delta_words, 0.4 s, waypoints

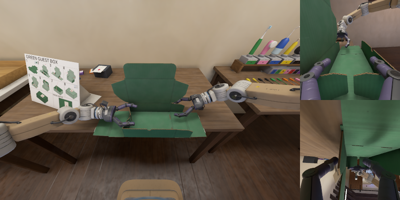R 145 433 373, -85 53 1, 0 2 -100, 56, tips 0 -35 146, 0 38 147. L -85 404 313, 100 5 -1, -1 0 -100, 91, tips 0 55 146, 0 -53 147. Base. Head 0 44. Camera 485, 0 70 72, 100 0 0

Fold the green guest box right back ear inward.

R right 26 up 3 tipnear 24 cw 13 tipright 2 close 1t500500500i500498500 L left 1 down 11 near 3 tipright 1 open 1t500501500i500500500
